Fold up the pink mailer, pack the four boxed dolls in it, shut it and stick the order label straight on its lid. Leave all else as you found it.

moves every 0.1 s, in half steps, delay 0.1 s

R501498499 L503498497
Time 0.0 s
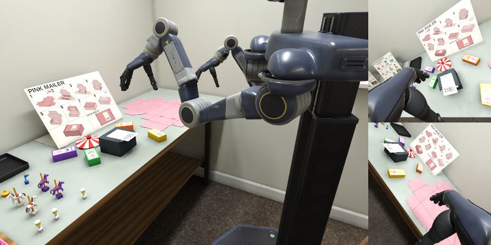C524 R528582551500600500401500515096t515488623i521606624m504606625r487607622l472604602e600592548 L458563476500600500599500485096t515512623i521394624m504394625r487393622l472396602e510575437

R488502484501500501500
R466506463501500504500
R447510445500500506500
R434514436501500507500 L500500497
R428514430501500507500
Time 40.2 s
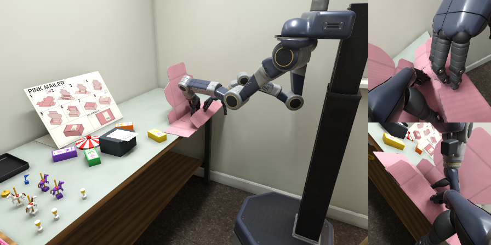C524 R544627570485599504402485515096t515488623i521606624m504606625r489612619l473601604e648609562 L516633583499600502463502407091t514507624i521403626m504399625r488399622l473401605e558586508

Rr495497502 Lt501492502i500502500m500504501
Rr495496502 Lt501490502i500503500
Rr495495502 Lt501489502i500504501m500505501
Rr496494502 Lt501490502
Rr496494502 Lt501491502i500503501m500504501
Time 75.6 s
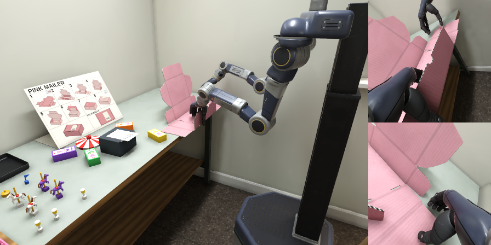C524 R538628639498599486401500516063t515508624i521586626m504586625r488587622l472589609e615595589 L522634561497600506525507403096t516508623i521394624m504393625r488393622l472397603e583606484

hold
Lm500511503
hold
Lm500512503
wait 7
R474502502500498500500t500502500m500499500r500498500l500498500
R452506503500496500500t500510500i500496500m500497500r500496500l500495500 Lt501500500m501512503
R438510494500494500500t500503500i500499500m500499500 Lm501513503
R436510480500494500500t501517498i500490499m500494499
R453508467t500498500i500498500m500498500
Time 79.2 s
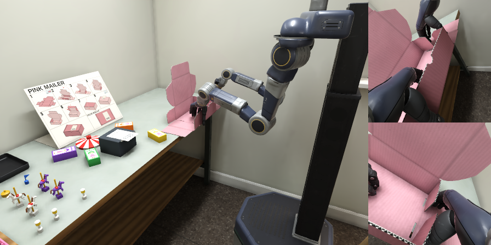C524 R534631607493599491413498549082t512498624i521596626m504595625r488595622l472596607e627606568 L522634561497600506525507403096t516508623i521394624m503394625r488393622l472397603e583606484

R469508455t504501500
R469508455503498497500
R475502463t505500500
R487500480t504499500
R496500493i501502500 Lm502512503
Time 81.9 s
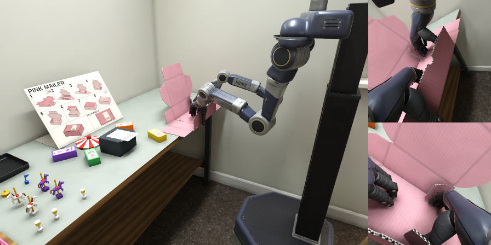C524 R527632598494600493412498548081t515498624i521595625m504595625r488595622l472596607e624605567 L522634561496600506526507404096t516508623i521394624m504394625r488393622l472397603e583606484

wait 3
Lt499500500
hold
Lm501511503
Ri500502500
hold
Rt500499501
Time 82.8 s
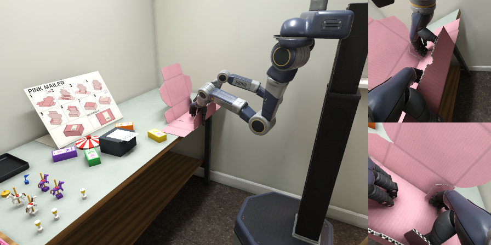C524 R527631598494600493412498548082t515498624i521595625m504595625r488595622l472596607e624605567 L522634561497600506526507404096t515508623i521394624m504394625r488393622l472397603e583606484

Ri500501500
hold
Rt501498500 Lt501500500m502511503
Rt501506501i500495501m500498500
Rt501516501i500491501m500495500
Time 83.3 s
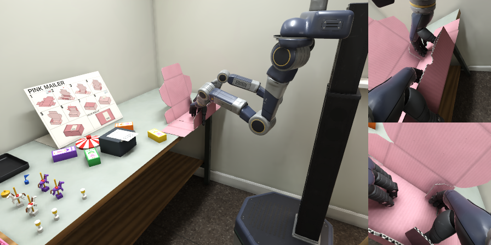C524 R527631598494600493412498548082t514498625i521595625m504595625r488595622l472596607e624605567 L522634561497600506526507404096t516508623i521394624m504394625r488393622l472397603e583606484

Rt501525500i499487501m500493500
Rt501518499m500496500
Rt500505499i500499500m501500500
Rt500492500i501505500m500503500
Rt500487500i501507499m500504500 Lt499500500
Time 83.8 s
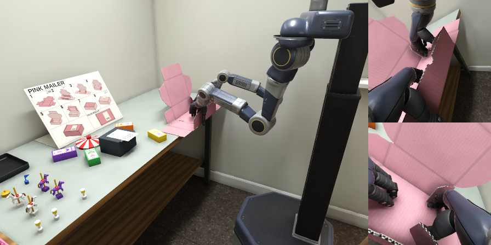C524 R527632598494600493412498548051t515520625i520583627m504589625r488595622l472596607e624605567 L522634561497600506526507404096t516508623i521394624m504394625r488393622l472397603e583606484

Rt500489500i500506499
R501500501t500491499i500505499m500502500
R512498519t500494500i500504500
R526494541499500501500t500495499r500499500l500499500
R545488559501498507500t500490500i500508500m500505500r500503500l500502499
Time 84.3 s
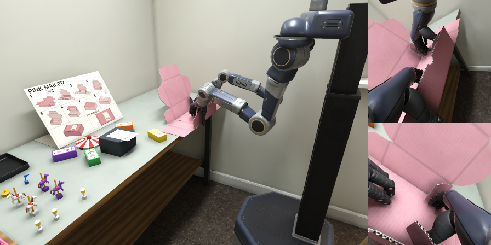C524 R529631601494600493412498548072t515505625i521590626m504593625r488595622l472596607e625605568 L522634561497600506526507404096t515508623i521394624m504394625r488393622l472397603e583606484

R562486568508496512500t500494499i500504499m500502500r500500499l500501500
R573484566515494519500t500491499i500508499m500506500r500505500l500506497
R581484559520490522500t500496500i500504500m500503500r500503500l500504498
R583490546523488525500t500494500i500505500m500505500r500506500l500505498
R583496535521486529500t500498500i500501500m500502500r500502500l500502499
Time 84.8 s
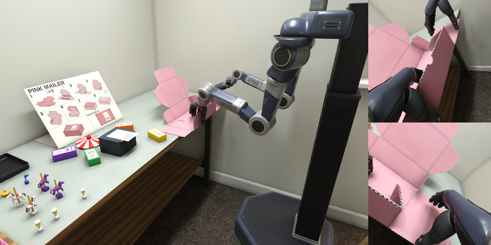C524 R547627618479598504411479541091t515494625i521600625m504599625r488600622l472599605e638608564 L522634561497600506526507404096t515508623i521394624m504394625r488393622l472397603e583606484

R581510515517484531500t500497499i500503499m500504500r500504500l500502499
R578524494514482530500i500502500r500502500
R575536478510480532500t500497499i500503499m500503500r500503500l499504498
R571542471507478531500t500499500i500500501m500501500r500501500l500501499
R567552469507480531500t500498500i500502500m500502500r500502500l500502499
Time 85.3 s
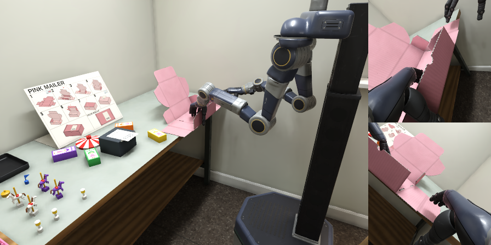C524 R568632618450586511417449522096t515490624i521604625m504604625r488605622l472603603e656607547 L522634561497600506526507404096t515508623i521394624m504393625r488393622l472397603e583606484

R561562472508482533500m500502500r500502500
R543574479508490533500
R520584490506498530500
R504582499503502524500 Lm502511502
R499568501502504517500
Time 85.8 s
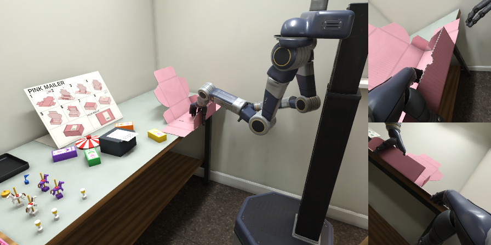C524 R579650613426566512434425511096t515488623i521605624m504606625r488607622l472604602e658606541 L522634561497600506526507404096t515508623i521394624m504393625r488393622l472397603e583606484

R497542500502502509500
hold
R500502500500500500500
hold
Lm502511503
R497500500
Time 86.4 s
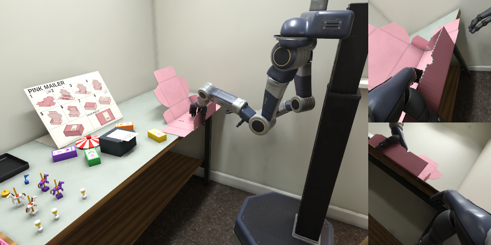C524 R579657613422561514440421511096t515488623i521605624m504606625r488607622l472604602e654608545 L522634561497600506526507404096t515508623i521394624m504393625r488393622l472397603e583606484

hold
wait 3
Lt500500499
Lm502511504
Lt501500500
hold
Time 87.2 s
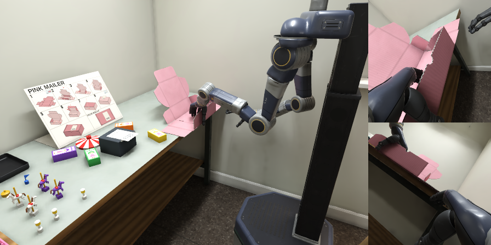C524 R579657613422561514439421511096t515488623i521605624m504606625r488607622l472604602e654608545 L522634561497600506526507404096t516508623i521394624m504393626r488393622l472397603e583606484

hold
hold
Lt499500500m502512502
Lt499500500
hold
Lt500499500
hold
hold
Lt499500500
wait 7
Lm502511502
hold
hold
Lt500499500m502511503
hold
hold
hold
Lt501500500
hold
hold
hold
Lm502512503
hold
Lt499500500
Lm502512504
hold
hold
Lm502512503
hold
hold
hold
hold
Lm502512502
hold
hold
hold
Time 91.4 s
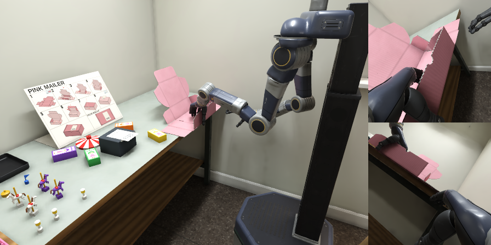C524 R579657613422561513439421511096t515488623i521605624m504606625r488607622l472604602e654608545 L522634561497600506526507404096t516508623i521394624m504394625r488393622l472397603e583606484

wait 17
Lm502511502
hold
Lm502511503
hold
hold
hold
hold
hold
Lm502512503
hold
hold
hold
hold
hold
hold
hold
hold
hold
hold
hold
hold
hold
R480500508 Lm502513503
R460500518
R452502522
R457498521
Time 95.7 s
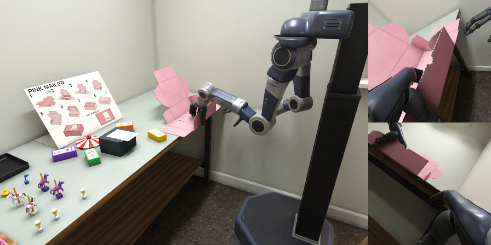C524 R573657615422561513440421511096t515488623i521605624m504606625r488607622l472604602e652608548 L522634561497600506526507404096t516508623i521394624m504393625r488393622l472397603e583606484

R477476516500502500500
R497454511
R501444504
R497444503
R493448504500498500500
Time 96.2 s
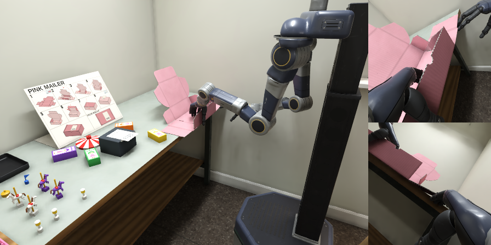C524 R569648619422561514440421511096t515488623i521605624m504605626r488607622l472604602e652608548 L522634561497600506526507404096t516508623i521394624m504393625r488393622l472397603e583606484

R490454507500496500500
R484454506500494500500m500502499
R479450503500490500500t500502501i500498501m500500499r500497500l500498501
R473446497499486499500m500499499
R472444493500482497500t500504501i500496501m500497500r500497500l500498501
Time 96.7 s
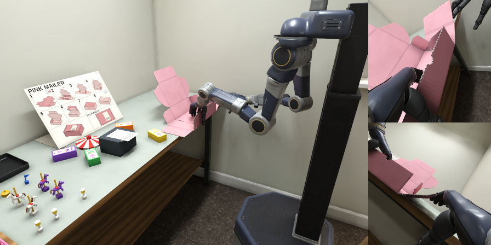C524 R565634620422562509439421507096t515489623i521604625m504604625r488605622l472603603e653608549 L522634561497600506526507404096t516508623i521394624m504394625r488393622l472397603e583606484

R468442489500478494500t500508502i500496501m500499500r500497500l500498501
R463444483500474492500t500515503i500494502m500497501r500495500l500496502
R459448478502470490500t501528502i500488502m500493501l500497502
R456454475502466490500t501529501i500487502m500492501r500496500l500497502
R453462475500464492500t502534495i500484500m500491500r500497500
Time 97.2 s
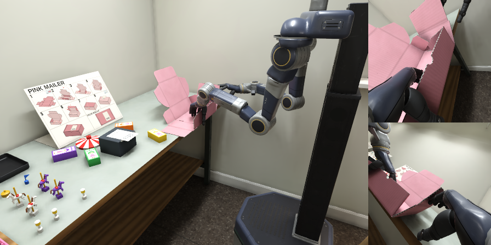C524 R555619615426567491433426491066t516513627i520589628m504598626r488599622l472599605e646609557 L522634561497600506526507404096t516508623i521394624m504394625r488393622l472397603e583606484

R454468477500464492500t501524494i500488499m500492500r500496500l500497502
R457474480502464490500t499478498i501508496m500495499r500491500l500493503
R460476483503464492500t498481501i501500496m500485499r500481500l500487503
R461482487505464493500t499477501i501509497m500495500r500491500l500493502
R464488487506464492500i501507498m500499500r500499500l500498500
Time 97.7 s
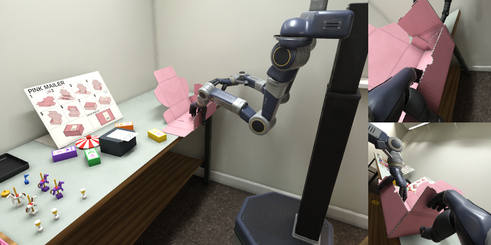C524 R543611608441574467436432464049t515515624i521579624m504581625r488582622l472585610e629605575 L522634561497600506526507404096t516508623i521394624m504394625r488393622l472397603e583606484

R470496484506464492500t500490500i501514499m500507500r500507500l500505499
R473502479505464493500t500496500i501510500m500503500r500502500l500502500
R475508479506464492500i501508501r500501500
R477514481510466491500t500501500i500499502r500498500l501497500
R480518483512468492500t500506500i500493502m500498500 Lm503512503
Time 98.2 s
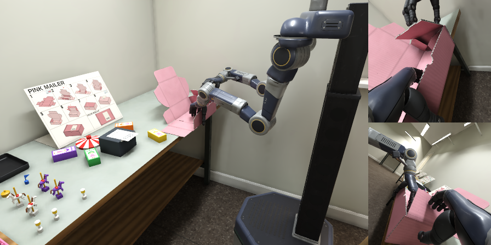C524 R537612604458579455446439442066t515508624i521590624m504586626r488587622l472589609e619598586 L522634561496600506526507404096t516508623i521394624m504394625r488393622l472397603e583606484

R484518488512470492500t501513499i500488501m500497499
R492512494507482493500t501520498i499486500m500495500
R497506497503494497500t500496500i500499500m500500501
Ri500501500
Rt499487501i500502500m501502501
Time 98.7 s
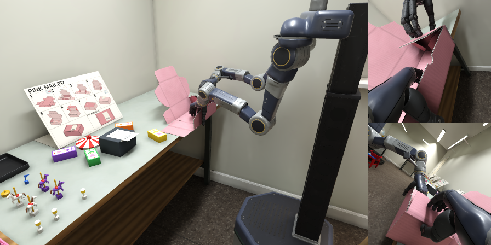C524 R535614602470583454455445430054t515514624i521583625m503583625r488585622l473587609e612591593 L522634561496600506526507404096t516508623i521394624m504394625r488393622l472397603e583606484

Rt500495500i500502500
R499506499i500501500m501502501 Lm502512503
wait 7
Lm501511503
hold
hold
hold
hold
hold
hold
Rm500502501
hold
hold
hold
hold
L504512496493502495500
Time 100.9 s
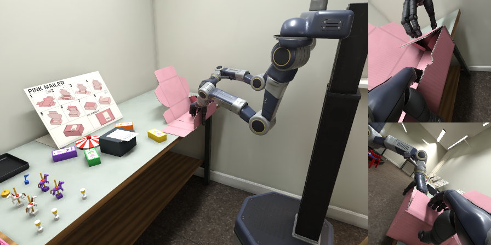C524 R535614602470583454455445430060t515509624i521584626m504584625r488585622l473587609e612591593 L522634561497600506526507404096t516508623i521394624m504394625r488393622l472397603e583606484

L504494499497498500500
L513472499494486497500m502511503
L523450498492474494500t500502500m501504501e506498516
Rm499499500 L526428498492466494500t500504500m499493498
Rm499498500 L527414500492466494500t500504500m499490497
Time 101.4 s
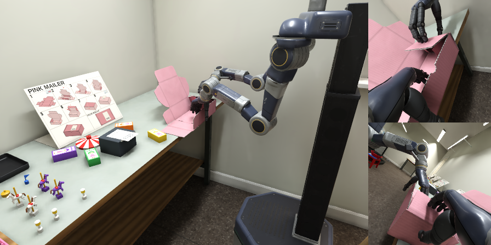C524 R535615602470584454455445430061t515509624i521584626m504587626r488585622l473587609e612591593 L525627561498600503539504408095t515509623i521394624m506403628r488393622l472397603e585607484

L515394505494470497500
Rm500497500 L501378510500472500500
L472380520504476504500
Rm501496500 L446390530507478507500
L429396535507480507500
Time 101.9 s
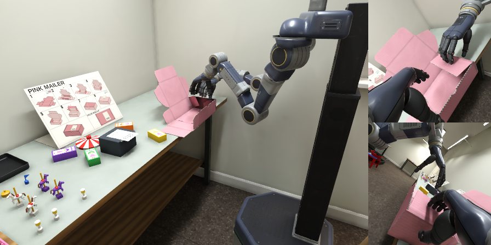C524 R535615602470584454455445430061t515509624i521584626m503586626r488585622l473587609e612591593 L523597564497600503563504422096t515512623i521394624m505394626r488393622l472397603e579601498

L425400536510480508500
Rm500495500 L422402536511480509500
Rm500495499 L422408539509482510500
L414428551507486507500e455422549
L405452565504492504500
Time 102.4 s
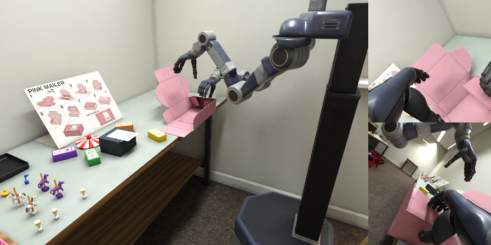C524 R535614602470584454455445430060t515509624i521584626m504585625r488585622l473587609e612592593 L501570576489599509575514436096t515512623i521394624m505394626r488393622l472397603e564583516

Rm500496500 L402470571
L405482568
L417508560
L430538551
L456562532
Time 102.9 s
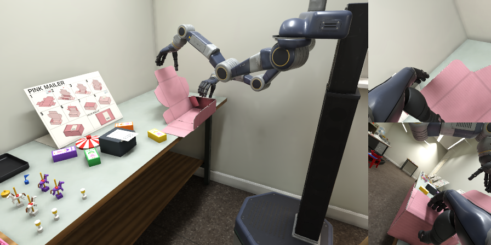C524 R535615602470584454455445430060t515509624i521584626m504584625r488585622l473587609e612592593 L477566595488599509577515437096t515512623i521394624m505394626r488393622l472397603e551558524

L484570512
L512554495
L529522482
L541496476504500504500
L545482475507500507500
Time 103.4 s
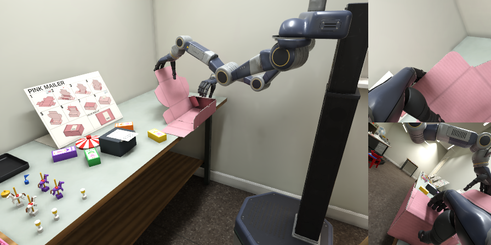C524 R535615602470584454455445430060t515509624i521584626m504584625r488585622l473587609e612592593 L477577595486598511576518438096t515512623i521394624m505394626r488393622l472397603e553565522

L548480472507500510500
Rm501497500 L551482470507500510500
L552484468507500507500
L552486468507500507500
Rm500498501 L552488468507500507500
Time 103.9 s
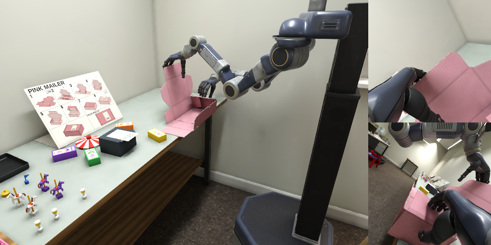C524 R535615602470584454455445430060t515509624i521584626m504583625r488585622l473587609e612592593 L489572588478596518574528440096t515512623i521394624m505394626r488393622l472397603e560578519

L555492469507502507500
Rm500499500 L554492470
L554494470501500501500e529522490
L551494470
L551496470
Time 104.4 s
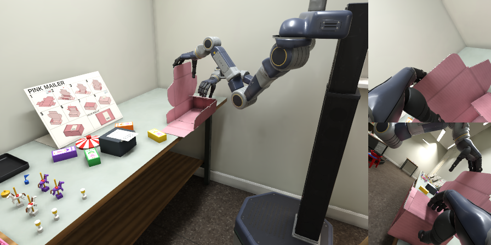C524 R535615602470584454454445430060t515509624i521584626m504583625r488585622l473587609e612592593 L504570580473594523573535441096t515512623i521394624m505394626r488393622l472397603e569588513

Rm500499500 L535498479
hold
Rm499499500
hold
Li501501500
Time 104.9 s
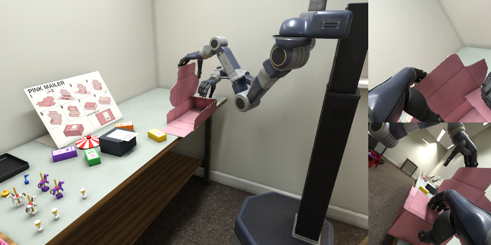C524 R535615602470584454454445430060t515509624i521584626m504584625r488585622l473587609e612591593 L509570577473594522573535441096t515512623i521394624m505394626r488393622l472397603e572591512

hold
Rm499500500 L502500496
Rm500500499 L500498494
Rm500500499 Li500499500
Rm501500500
Rm500500501
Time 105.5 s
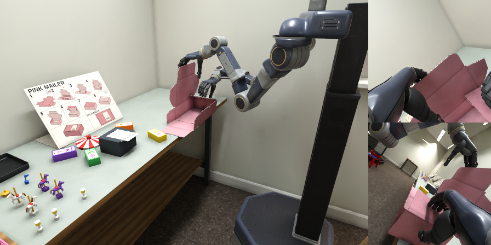C524 R535615602470584454454445430060t515509624i521584625m504584624r488585622l473587609e612591593 L509570577474594522573534441096t515512623i522394624m505394626r488393622l472397603e572591512

Li499501501
hold
hold
Li500502501
R499502496501498499500t500501500r500498500l500499500
R493508493507490496500t500507500i500497500m500498500
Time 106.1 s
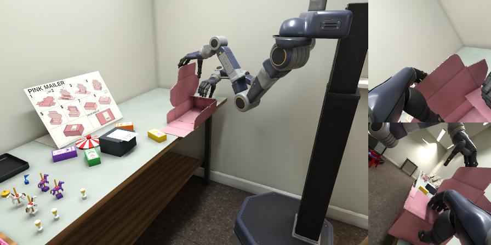C524 R535615602470584454454445430060t515509624i521584625m504584625r488585622l473587609e612591593 L509570577473594522573535441096t515512623i521395624m505394626r488393622l472397603e572591512

R489512491510486493500t500514499i500493500m500496500r500498500l500498500
R491514490512492492500t501522497i500488499m500494499 Li500499500
R495514488515498492500t501518497i500489499m500493500r500496500l500497500
R495516488520500490500t499491501i500501500m500499501
R495518488523500487500t499488502i500500501m500497501r500495500l500496500
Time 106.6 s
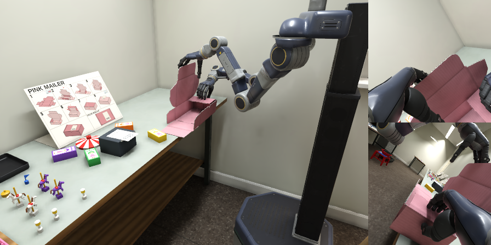C524 R533618601478589460457454423037t516526623i521577625m504579625r488582622l473583609e609589594 L509570577474594522573534441096t515512623i521395624m505394626r488393622l472397603e572591512

R493520490528500486500t499487501i500501500
R493518495529500484500t500501500i500499500m500499500r500495500l500494500
R493516498529500484500t501511499i500496499m500499499r500495500l500495500
R493514498529502484500
R493514498529502484500m500499500l500498500
